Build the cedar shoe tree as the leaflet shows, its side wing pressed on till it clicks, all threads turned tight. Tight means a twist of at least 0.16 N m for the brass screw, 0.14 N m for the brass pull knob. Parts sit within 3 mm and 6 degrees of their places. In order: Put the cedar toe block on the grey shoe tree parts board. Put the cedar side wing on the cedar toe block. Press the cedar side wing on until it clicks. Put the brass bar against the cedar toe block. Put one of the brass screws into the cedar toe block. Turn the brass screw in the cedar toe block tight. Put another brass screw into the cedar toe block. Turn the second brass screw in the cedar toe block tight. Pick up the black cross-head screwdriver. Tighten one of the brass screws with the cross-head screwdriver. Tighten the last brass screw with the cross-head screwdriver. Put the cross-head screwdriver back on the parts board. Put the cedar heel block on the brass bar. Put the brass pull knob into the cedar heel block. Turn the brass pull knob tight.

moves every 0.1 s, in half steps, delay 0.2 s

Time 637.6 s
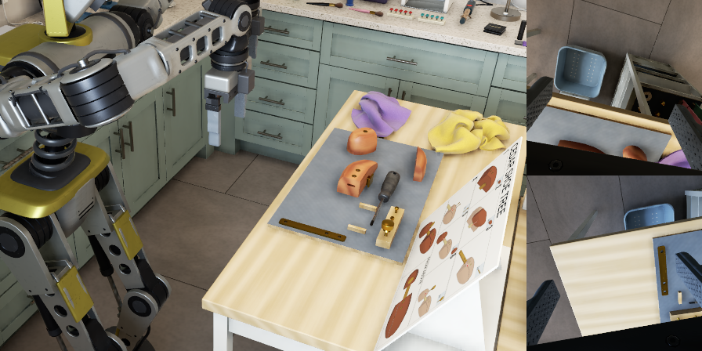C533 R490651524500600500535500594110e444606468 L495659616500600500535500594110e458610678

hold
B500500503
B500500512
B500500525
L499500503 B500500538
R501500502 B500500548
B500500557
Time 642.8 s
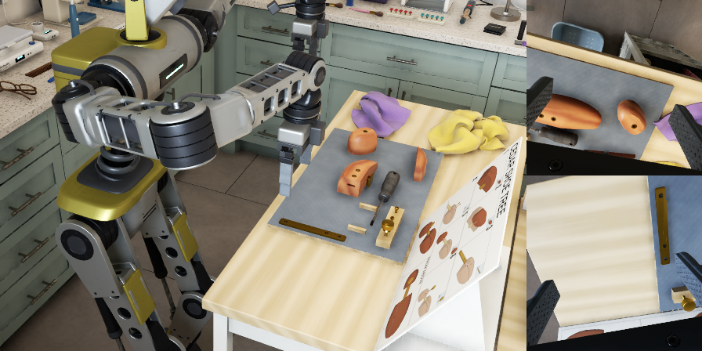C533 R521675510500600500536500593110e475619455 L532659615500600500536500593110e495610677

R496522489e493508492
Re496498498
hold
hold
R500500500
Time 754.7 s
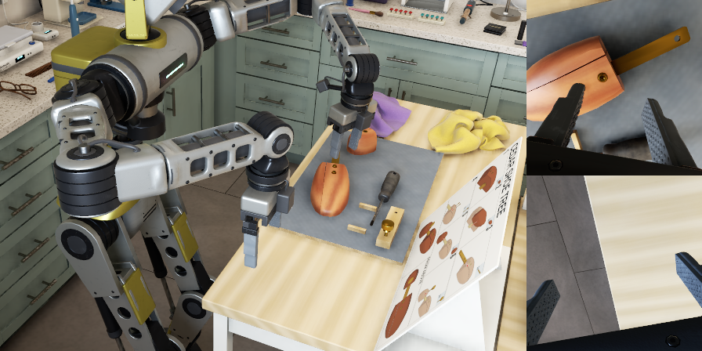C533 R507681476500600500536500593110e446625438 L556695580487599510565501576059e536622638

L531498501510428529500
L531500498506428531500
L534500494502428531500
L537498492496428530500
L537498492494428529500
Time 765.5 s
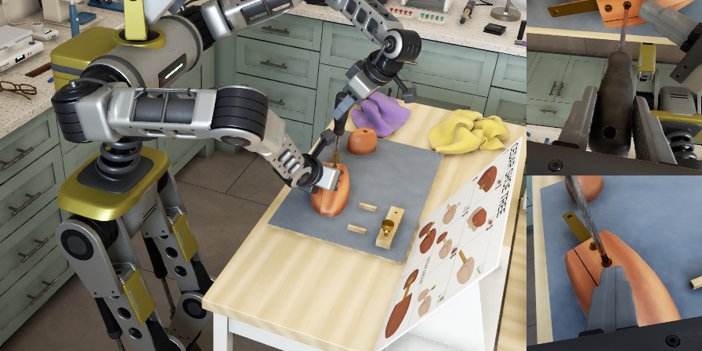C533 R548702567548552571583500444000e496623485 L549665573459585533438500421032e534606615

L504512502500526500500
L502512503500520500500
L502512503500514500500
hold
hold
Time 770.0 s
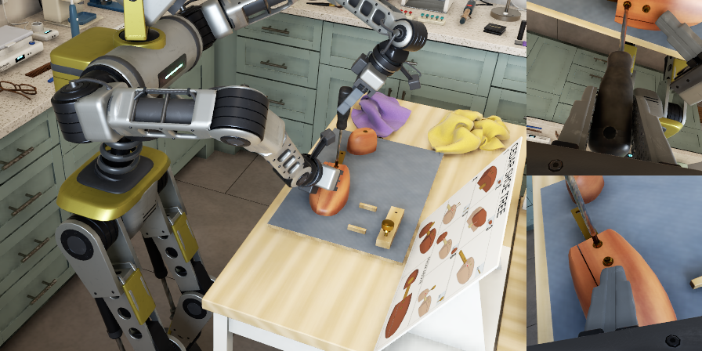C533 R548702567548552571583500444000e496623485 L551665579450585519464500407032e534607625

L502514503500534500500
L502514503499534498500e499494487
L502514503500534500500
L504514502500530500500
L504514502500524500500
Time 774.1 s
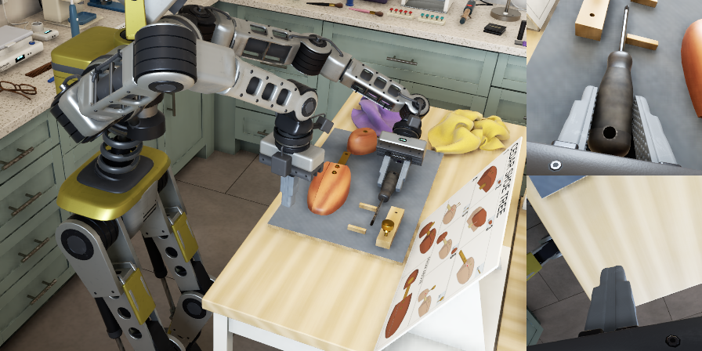C533 R519681507500600500583500444000e469592467 L583713572467557425408499540032e536656631

hold
hold
hold
hold
hold
L500498500
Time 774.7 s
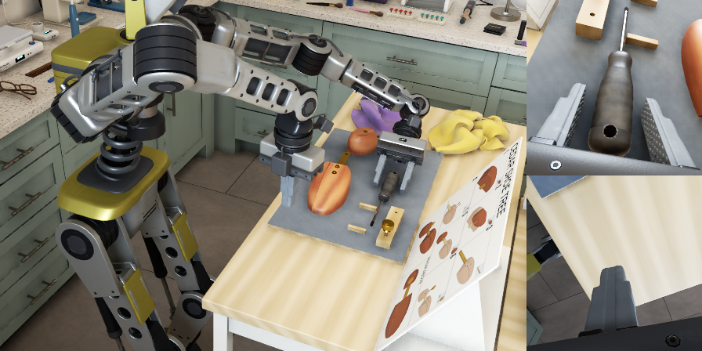C533 R519681507500600500583500444000e469592467 L583713572467557425408499540053e536656631

L500482500
L500462500
L499436503
L498420508502498499524
L501442518508480498500
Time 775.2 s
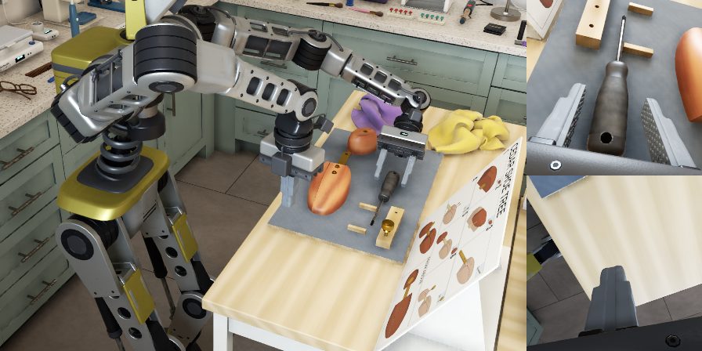C533 R519681507500600500583500444000e469592467 L583705572467557425408499540053e536652636

L503476526516458495500e464456593
L503494533520442495500e454454596
L501500538526434497500
L501502541526432501500
L499504542524434505500
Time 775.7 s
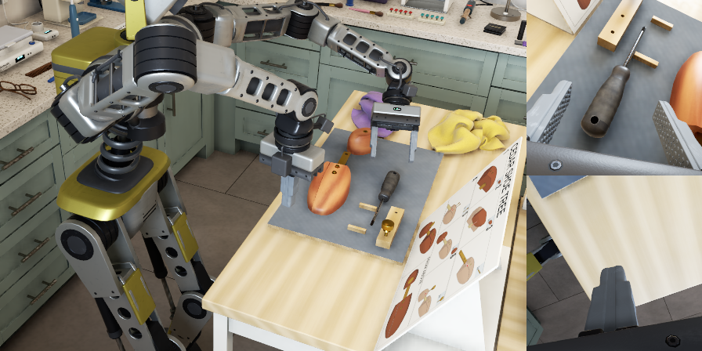C533 R519681507500600500583500444000e469591467 L583697580499570429400500500077e526639658

L499502542522436506500
L497502543521438509500
L495504547521436513500
L492504551522432517500
L492504553521428520500
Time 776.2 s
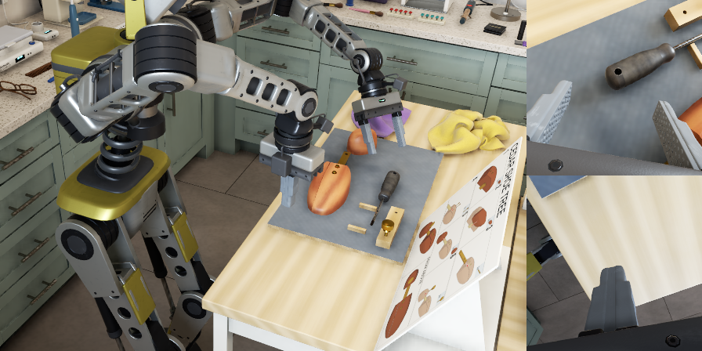C533 R519681507500600500583500444000e470592467 L582698592530584455418499443077e519630666

L490504554517426522500
L487502554515424526500
L484502553512424528500
L482502549509426527500
L481502548504426528500
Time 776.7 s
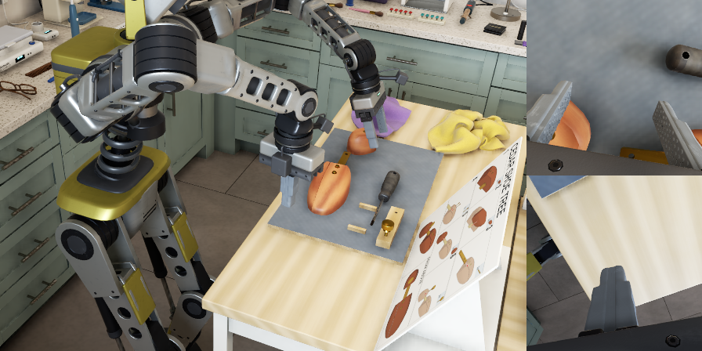C533 R519681507500600500583500444000e469592467 L580699605530595488466499406077e519628666

L480502546499426531500
L481502539495430528500
L485504530493434525500
L488508523494454517500
L492514518496476509500
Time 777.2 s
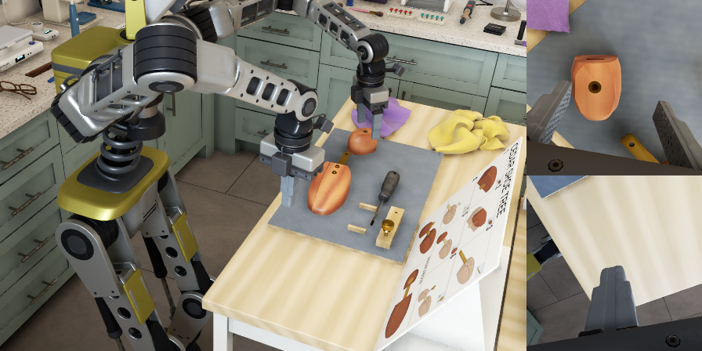C533 R519681507500600500583500444000e469592467 L574699617504600501539499408077e520627664

L495512512
L499506505
hold
hold
L500518500
L497536499e506502494
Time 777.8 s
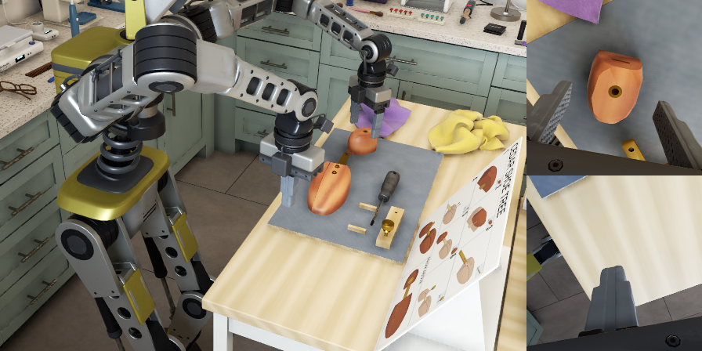C533 R519681507500600500583500444000e469592467 L573701620500600500549500413077e520629665

L499544498
L500542500
L500536500e508516493
L500526500e503518498
L500514500e503514498
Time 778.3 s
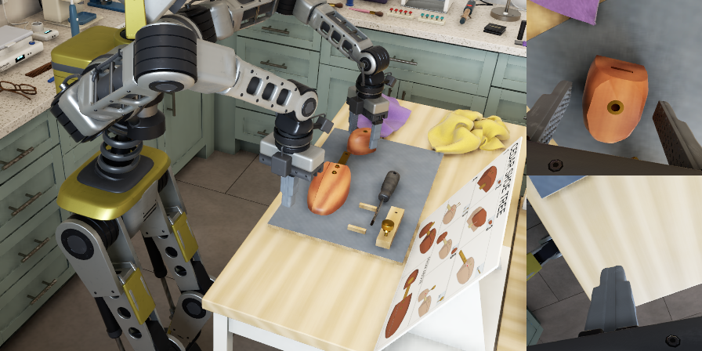C533 R519681507500600500583500444000e469592467 L573711620500600500549500413077e521631664

hold
L500500500500500500500
L500498500500500500473
hold
hold
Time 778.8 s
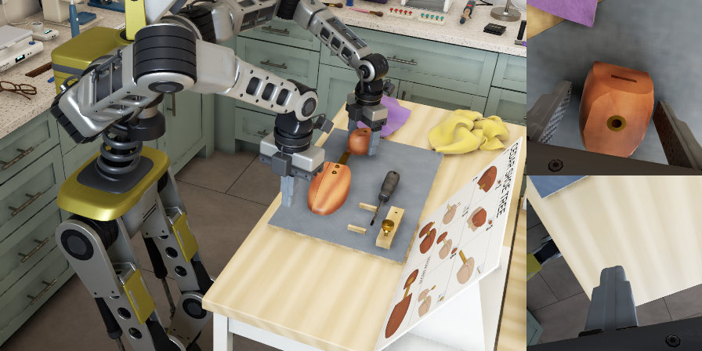C533 R519681507500600500583500444000e469592467 L573714620500600500549500413077e522632664

hold
hold
L500500500500500500494
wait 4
L499500498
hold
hold
hold
L500482500
L500460500
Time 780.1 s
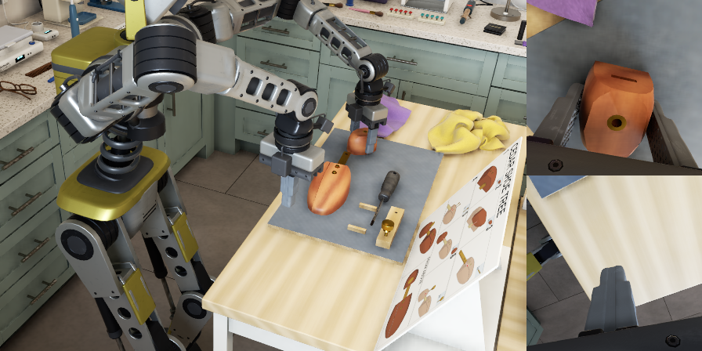C533 R519681507500600500583500444000e469592467 L573714620500600500549500413056e522632663

L499438498
L500430496501504502500
L502444487500524500500
L505466481500548500500
L505484481500564500500
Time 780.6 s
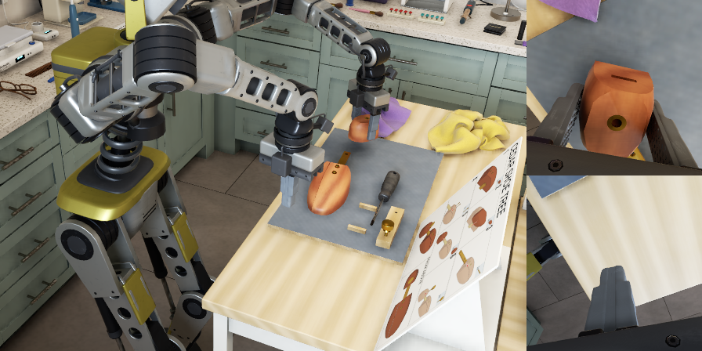C533 R519681507500600500583500444000e469592467 L573700619500600500546500411056e520629665

L504492484500570500500
L503496485500572500500e507494492
L503498485500574500500e507494492
L503498485500574500500e508498491
L503498482500574500500e508500491
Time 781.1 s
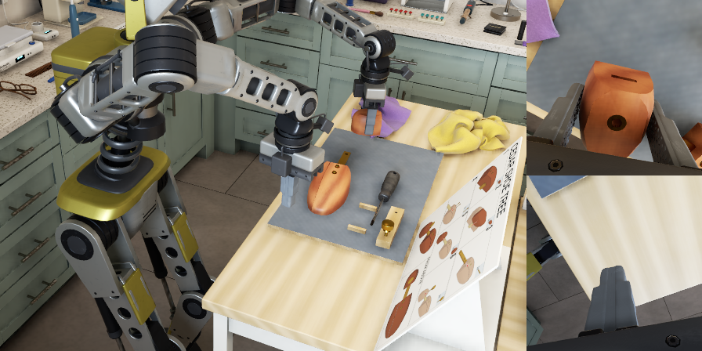C533 R519681507500600500583500444000e469592467 L574697614500600500485500401056e522628662

L505500481499574498500e511496487
L503500482499574498500
L503500482500574500500
L502500480500574500500
L503502482500572500500
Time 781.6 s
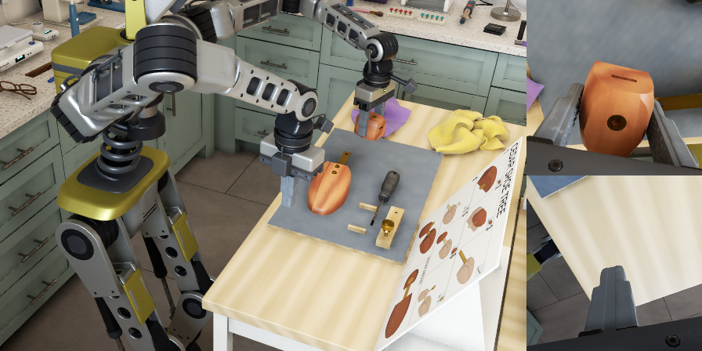C533 R519681507500600500583500444000e470592467 L575697610500600499425500434056e525628659

L503502482500572500500
L503502485500574500500
L504502486500574500500
L503504489500570500500e507496489
L503506489500562500500
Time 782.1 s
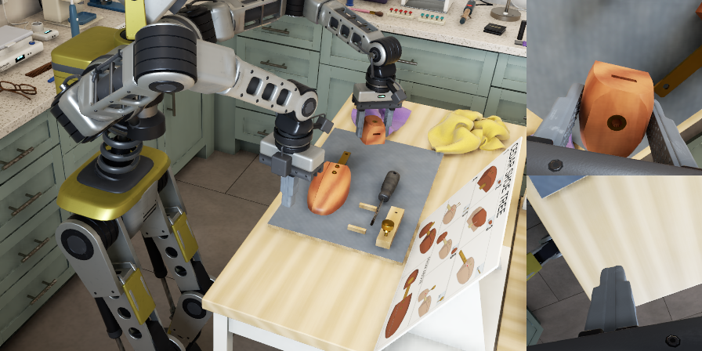C533 R519681507500600500583500444000e469592467 L576697605500600500400500498056e527629656

L502516487500538500500
L501526486
L501520490500502500500
hold
hold
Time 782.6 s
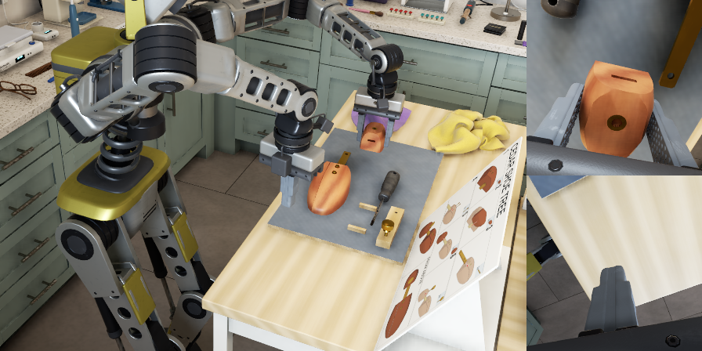C533 R519681507500600500583500444000e469592467 L576701601499600500406499534056e529629653

hold
L493500511508500498500
L483502526519500493500
L470506540531500489500
L463506552540502486500
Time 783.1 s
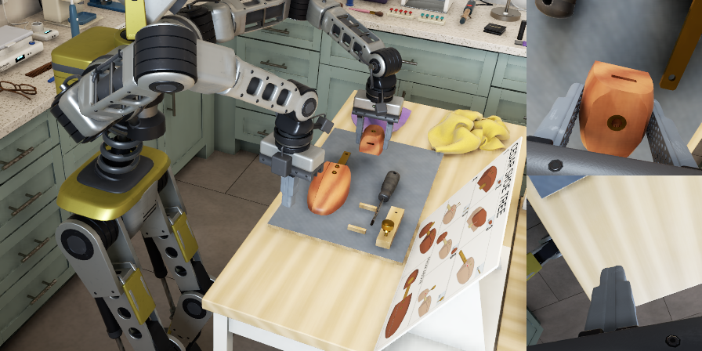C533 R519681507500600500583500444000e469592467 L575702604502600507406500534056e529629654

L466508550540502486500
L472510539534500487500
L482516524521500492500
L491524512
L496528505
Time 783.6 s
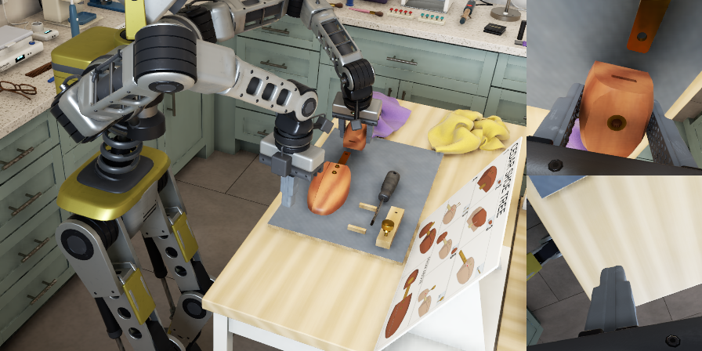C533 R519681507500600500583500444000e469592467 L567705615513592536406500535056e528628655

L497528499500500500500
L497518490
L495508487
L497502490
hold
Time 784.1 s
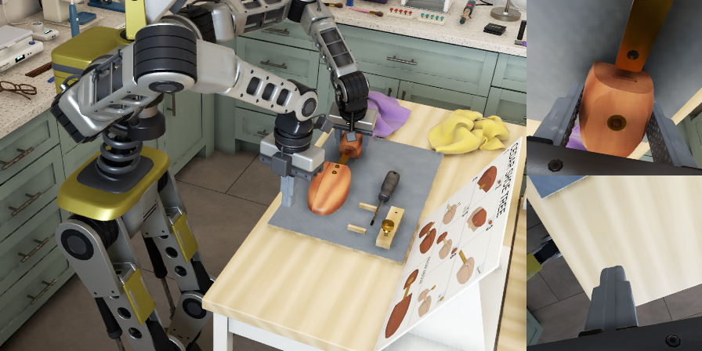C533 R519681507500600500583500444000e469592467 L565711614513592537406499535056e529630653

L499500498
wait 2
L498500497e503492494
L498500492
L497500490
L496500493498500501500
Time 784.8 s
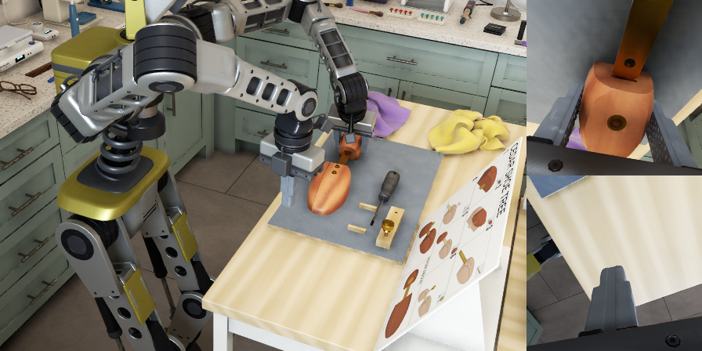C533 R519681507500600500583500444000e470591467 L565711613514592537406500535056e530629652

L497502495490500503500
L498504497483500507500
L497506495475500510500
L498508492470500513500
L498508492468500512500
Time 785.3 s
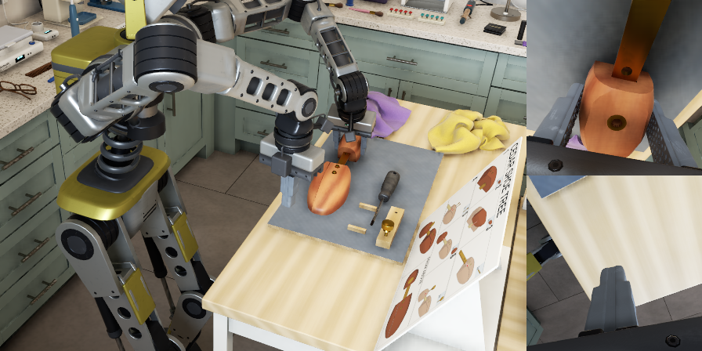C533 R519681507500600500583500444000e470591467 L564711611510595529407499536056e528630655

L497508490469500511500
L497506490475500510500
L496504489485500506500
L493502481492500502500
L489500474
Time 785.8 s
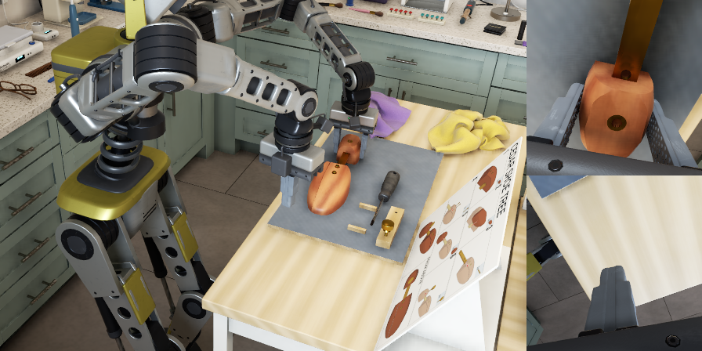C533 R519681507500600500583500444000e470591467 L563713609500600503407499536056e523633662

L488500472
L489500474
L491500477
L493500483
hold
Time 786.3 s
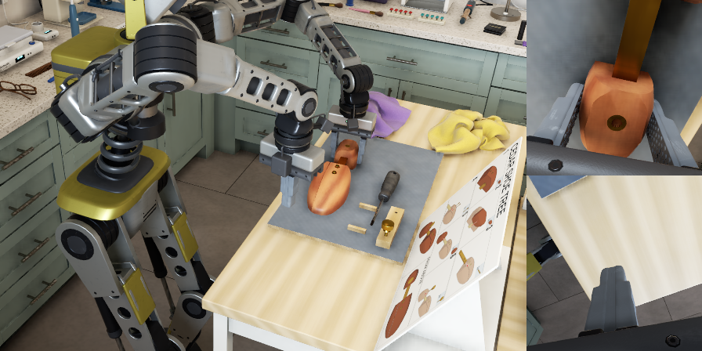C533 R519681507500600500583500444000e470591467 L561714602500600501407500536056e526633659

hold
L499500498
hold
R498500497 L499500498500500500518
R493500483e492512482
R488500468e480524461 L500496500
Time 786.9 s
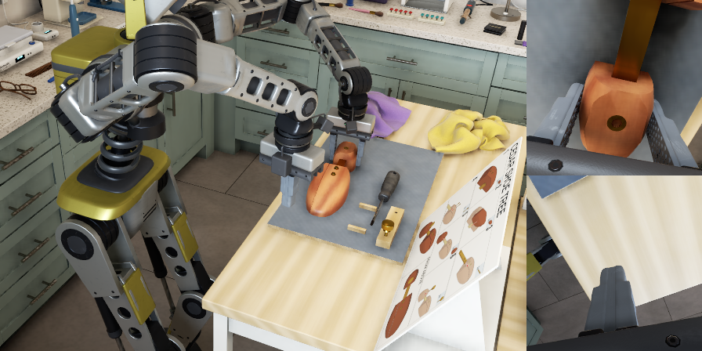C533 R519681507500600500583500444000e470591467 L560714601500600501406500535056e526633658

R480502445e464540438 L500480500
R473500425e449554423 L500460500
R469500419e440558424 L501438495e494474506
R471500422e441548442 L504426486500496500500e499470498
R479500440e455536462 L509442451500472500500e522474466
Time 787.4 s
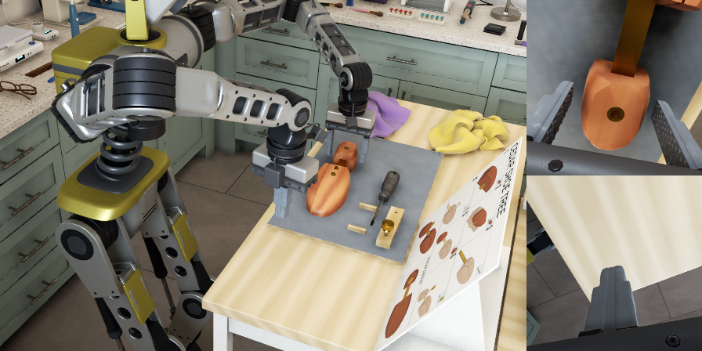C533 R514681493501600500583500444000e458603450 L560708600500600501407500535074e525630659

R487502461e472530475 L515468410500446500476e545480430
R495502480e486518487 L521486384501430502500e556482401
L523490371498426501500e551484388
R500498500 L522488367497424499500
L522486367499424498500
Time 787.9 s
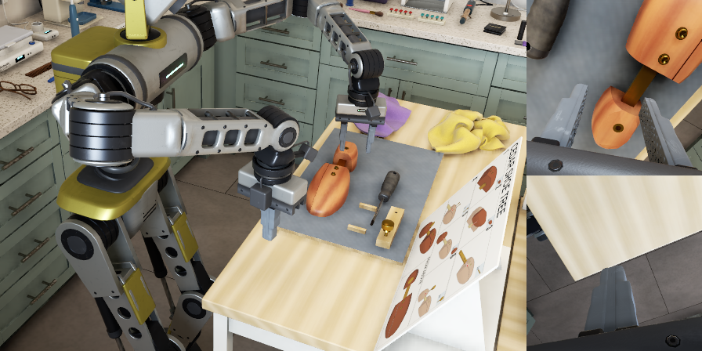C533 R510681482500600500583500444000e450609444 L564697580499600501400499494050e535624639

L522488367500424500500
L522490367500422500500
L523488369499424498500
L523492376499428498500
L518510404499442498500
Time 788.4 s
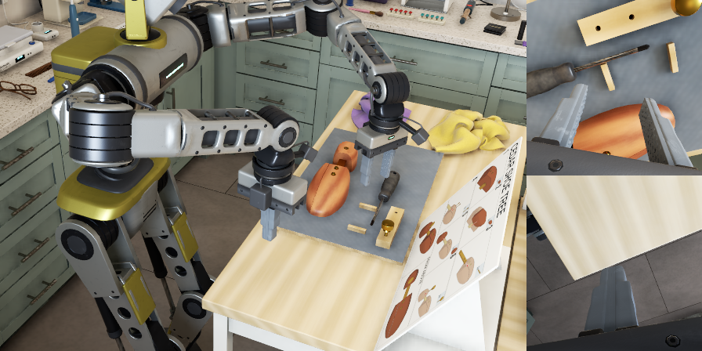C533 R510681482500600500583500444000e450609444 L570693543498600501429499430050e540625603

L513528435499462498500
L508536470499480498500
L505534493
L503522501
hold
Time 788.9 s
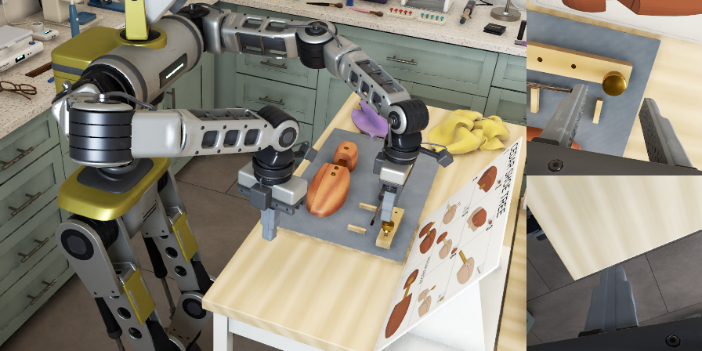C533 R510681482500600500583500444000e450609444 L573698524499600500461500408050e535632584

hold
hold
hold
L501510502
L501518502502500499500
L501522502
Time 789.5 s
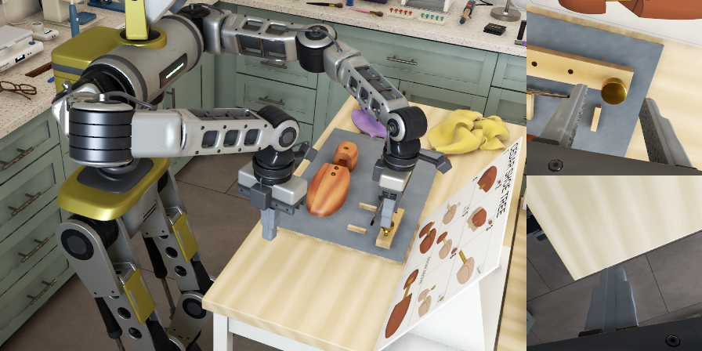C533 R510681482500600500583500444000e450609444 L573700524499600500461499408050e535633584

L500520500
L500518500
L500514500
hold
hold
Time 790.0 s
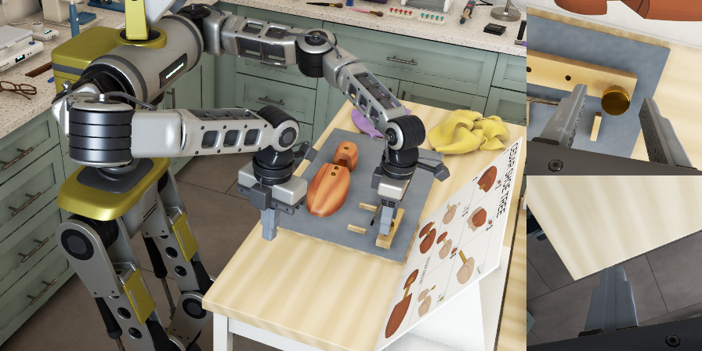C533 R510681482500600500583500444000e450609444 L573705525500600500461500408050e535636584

L500500500500500500471
hold
hold
hold
hold
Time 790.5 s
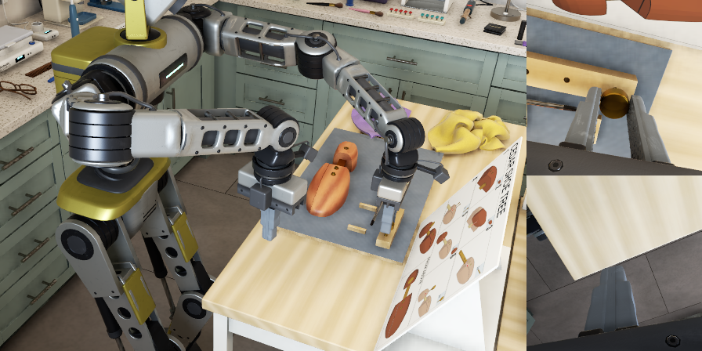C533 R510681482500600500583500444000e450609444 L573706525500600500461500408025e535636583

L500500500500500500495
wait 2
L500484500
L500464500
L500442500
L499430505500496500500
L494438534500478500500
L488456567500454500500
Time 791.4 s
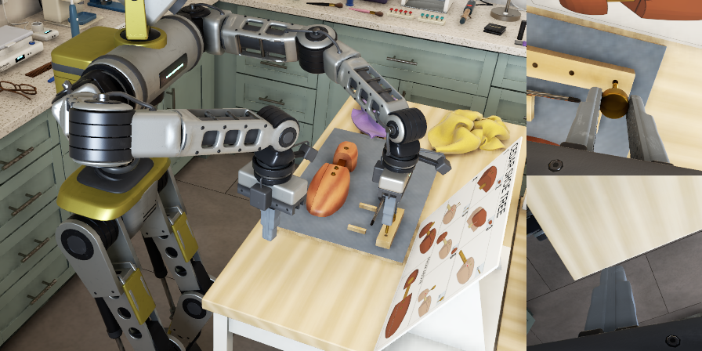C533 R510681482500600500583500444000e450609444 L573697525500600500461500408025e535630585

L483474595500436500500e518450607
L480486609501426502500
L478492614499422503500
L479494616499420503500
L479494616501420502500
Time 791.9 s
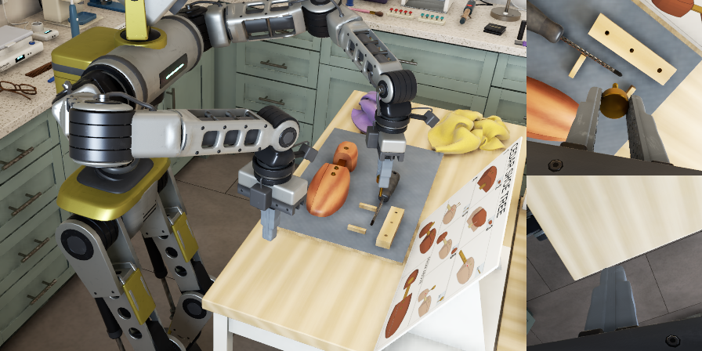C533 R510681482500600500583500444000e450609444 L569688546500600500512500401025e539618614

L479492616501420502500
L479492616501420502500
L479494616501420502500e458490603
L478496614501422502500
L479498607501426502500e453522594
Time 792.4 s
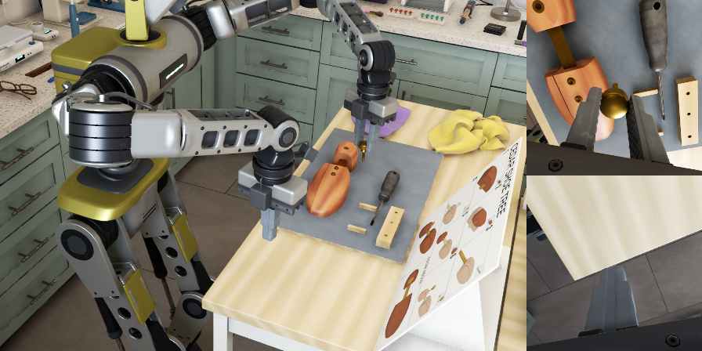C533 R510681482500600500583500444000e450609444 L564686578500600499576500435025e531614643

L485514582503444501500e466534568
L492534553503464501500e479528540
L496540525501484502500e493518516
L500532507500494500500
L501518502
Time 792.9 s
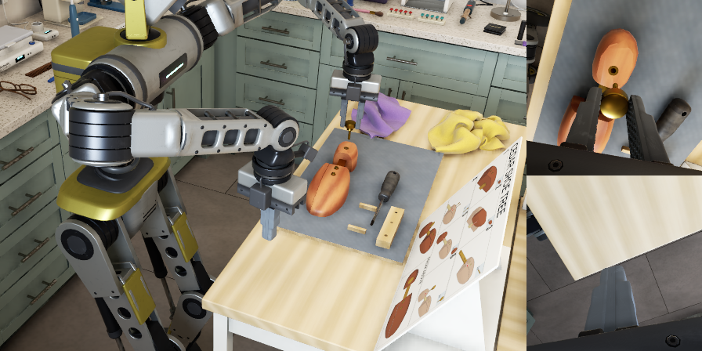C533 R510681482500600500583500444000e450609444 L560690599500600500598500481025e523620659

hold
hold
hold
L500502500499502503500
L499504498500502504500
L501506497500500504500
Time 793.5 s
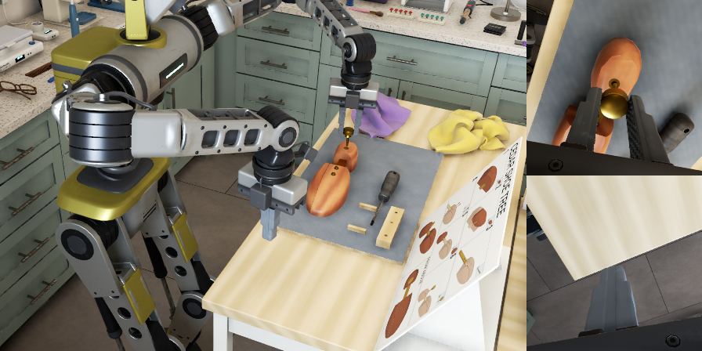C533 R510681482500600500583500444000e450609444 L560693600500600500598500482025e523621659

L501508497
L500510500
L498510501
L500510500
L500510500
